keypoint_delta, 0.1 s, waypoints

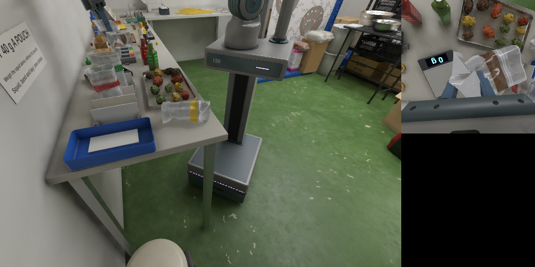R -392 179 875, 24 97 -7, 57 -20 -80, 37. Base. Camera 1236, 0 66 75, 100 0 0

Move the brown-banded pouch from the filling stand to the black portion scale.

R489507499501498501504501514 B500500500
